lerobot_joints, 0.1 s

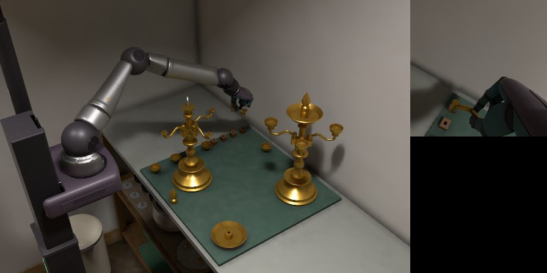R joints -30 69 -50 62 80 38 -31, 772 125 181, 0 17 -99, 100 0 0, 0, tips 15 36 124, 17 56 125, 7 44 65, -10 43 57, -22 42 52. Torso joints 832. Base. Camera -218 -1239 1258, 42 69 -59, 85 -53 -3
{"j1.pos": -30.2, "j2.pos": 69.3, "j3.pos": -50.2, "j4.pos": 61.7, "j5.pos": 79.6, "j6.pos": 38.3, "j7.pos": -31.3, "grip.pos": 0, "thumb_x.pos": 15.3, "thumb_y.pos": 35.9, "thumb_z.pos": 123.9, "index_x.pos": 16.5, "index_y.pos": 55.8, "index_z.pos": 125.1, "middle_x.pos": 6.6, "middle_y.pos": 44.3, "middle_z.pos": 64.9, "ring_x.pos": -9.8, "ring_y.pos": 42.7, "ring_z.pos": 57.1, "little_x.pos": -22.0, "little_y.pos": 41.7, "little_z.pos": 52.1, "t1.pos": 831.6, "forward.pos": 0.0, "left.pos": 0.0, "turn_left.pos": 0.0}

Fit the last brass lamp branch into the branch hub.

{"j1.pos": -30.2, "j2.pos": 69.0, "j3.pos": -50.4, "j4.pos": 61.8, "j5.pos": 79.3, "j6.pos": 38.6, "j7.pos": -31.1, "grip.pos": 0, "thumb_x.pos": 16.1, "thumb_y.pos": 43.6, "thumb_z.pos": 121.6, "index_x.pos": 17.4, "index_y.pos": 49.6, "index_z.pos": 123.0, "middle_x.pos": 6.6, "middle_y.pos": 44.2, "middle_z.pos": 65.1, "ring_x.pos": -9.9, "ring_y.pos": 42.4, "ring_z.pos": 57.3, "little_x.pos": -21.4, "little_y.pos": 40.8, "little_z.pos": 52.8, "t1.pos": 856.5, "forward.pos": 0.0, "left.pos": 0.2, "turn_left.pos": 0.0}
